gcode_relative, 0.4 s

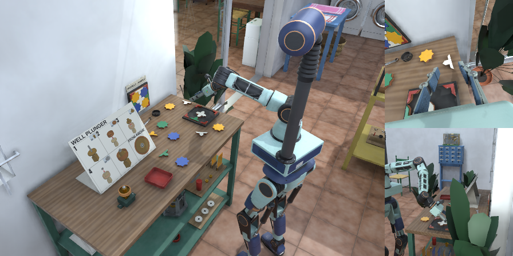R 766 -2 78, 71 29 -65, 37 -93 -1, 59. Base. Camera -627 1073 1153, 63 -48 -61, -60 -80 0

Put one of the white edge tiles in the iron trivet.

G91 G1 X49.7 Y15.4 Z-7.5 A0.4 B-1.2 C2.5 S59.4
